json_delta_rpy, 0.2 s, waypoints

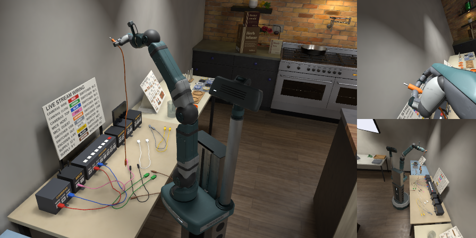R 189 -428 1691, 72 -59 -36, -63 -78 0, 1, tips 18 35 106, 19 55 107, 6 46 62. Base. Camera 752 862 2043, -53 -70 -48, -81 58 3

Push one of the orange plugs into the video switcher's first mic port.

{"arm": {"position": {"x": 30.6, "y": 53.3, "z": -0.8}, "rotation": {"roll": 4.9, "pitch": -0.4, "yaw": 5.5}, "grip": 0.00, "thumb": {"thumb_x": 2.0, "thumb_y": 13.9, "thumb_z": -7.0}, "index": {"index_x": 3.0, "index_y": -12.9, "index_z": -7.9}, "middle": {"middle_x": 0.0, "middle_y": 0.0, "middle_z": -0.1}}, "base": {"forward": 0.2, "left": 0.0, "turn_left": 0.0}}
